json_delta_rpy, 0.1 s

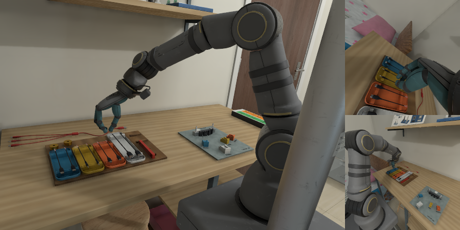R 436 268 127, 0 0 -100, 33 95 -1, 2, tips 14 32 103, 19 47 105, 5 47 104. Base. Camera -179 476 409, 77 -54 -33, -55 -83 9

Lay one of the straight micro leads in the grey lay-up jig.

{"arm": {"position": {"x": 5.0, "y": -0.4, "z": -10.1}, "rotation": {"roll": -0.1, "pitch": -0.1, "yaw": 4.0}, "grip": 0.12}}
